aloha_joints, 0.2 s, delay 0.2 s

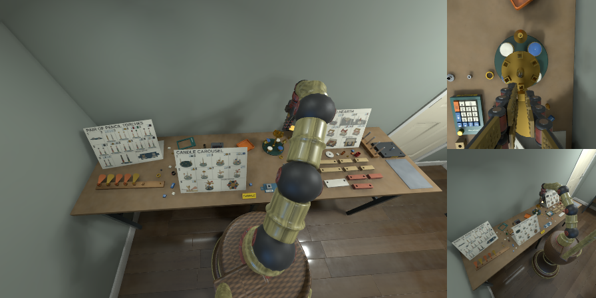R joints 43 40 17 57 0 66 -114, 587 -508 227, -1 1 -100, 95 -33 -1, 11. Torso joints 273. Base. Camera 49 157 938, 57 -22 -79, -36 -93 0
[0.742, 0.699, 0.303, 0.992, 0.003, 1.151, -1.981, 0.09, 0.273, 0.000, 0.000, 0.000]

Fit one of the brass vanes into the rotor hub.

[0.732, 0.703, 0.318, 1.002, -0.027, 1.117, -1.930, 0.06, 0.273, 0.000, 0.000, 0.000]
